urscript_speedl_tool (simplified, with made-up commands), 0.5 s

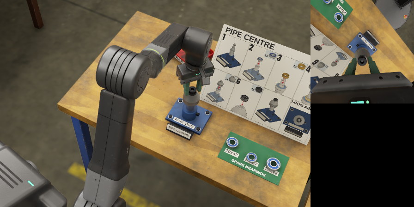R 138 1102 871, 0 100 -1, -94 0 -35, 35. Base. Camera 1266, 1 81 59, 100 -1 0

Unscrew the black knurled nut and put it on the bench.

speedl(in_tool([0.000, 0.000, 0.000, 0.00, 0.00, 0.00]), a=5)
rq_move(255)
set_base([0.000, 0.000, 0.000])
